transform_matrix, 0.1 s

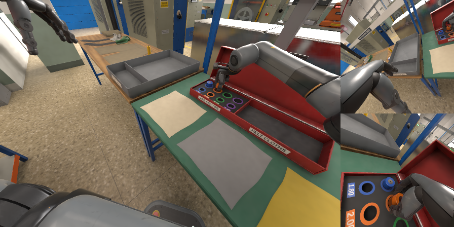R 740 -107 62, -1 1 -100, 100 10 -1, 27, tips 17 24 123, 25 66 124, 6 69 125, -14 42 57. L 413 445 322, 0 0 -100, -100 0 0, 96, tips 17 13 122, 29 -106 123, 6 -107 125, -18 -107 121. Base. Head 14 46. Camera 129 20 417, 68 17 -72, 25 -97 0
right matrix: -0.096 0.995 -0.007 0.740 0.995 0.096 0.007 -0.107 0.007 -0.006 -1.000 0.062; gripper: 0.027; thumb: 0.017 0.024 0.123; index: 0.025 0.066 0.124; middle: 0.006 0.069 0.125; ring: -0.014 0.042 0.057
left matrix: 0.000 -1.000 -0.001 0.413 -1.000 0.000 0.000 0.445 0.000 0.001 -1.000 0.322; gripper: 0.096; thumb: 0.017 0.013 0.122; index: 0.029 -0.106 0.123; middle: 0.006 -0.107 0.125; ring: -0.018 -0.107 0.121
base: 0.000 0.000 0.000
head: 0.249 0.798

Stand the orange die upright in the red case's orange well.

right matrix: -0.095 0.995 -0.006 0.740 0.995 0.095 0.006 -0.108 0.007 -0.005 -1.000 0.058; gripper: 0.012; thumb: 0.019 0.048 0.116; index: 0.024 0.056 0.122; middle: 0.006 0.056 0.119; ring: -0.013 0.042 0.057
left matrix: 0.000 -1.000 0.000 0.412 -1.000 0.000 0.000 0.445 0.000 0.000 -1.000 0.322
